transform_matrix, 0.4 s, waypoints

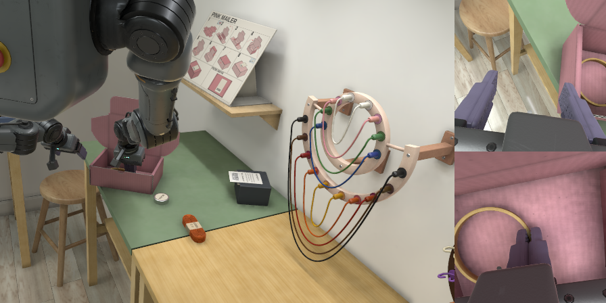R 587 -18 22, 28 1 -96, 4 -100 0, 5. L 517 167 106, 71 4 -71, 5 -100 0, 76. Base. Camera -587 -429 722, 91 6 -42, 13 -98 13
right matrix: 0.959 0.042 0.279 0.587 0.040 -0.999 0.014 -0.018 0.279 -0.003 -0.960 0.022; gripper: 0.005
left matrix: 0.705 0.050 0.708 0.517 0.035 -0.999 0.036 0.167 0.709 -0.001 -0.705 0.106; gripper: 0.076
base: 0.000 0.000 0.000

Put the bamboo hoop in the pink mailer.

right matrix: 0.960 0.036 0.278 0.587 0.033 -0.999 0.016 -0.018 0.279 -0.006 -0.960 0.021; gripper: 0.045
left matrix: 0.705 0.050 0.708 0.515 0.034 -0.999 0.036 0.168 0.709 -0.001 -0.705 0.107
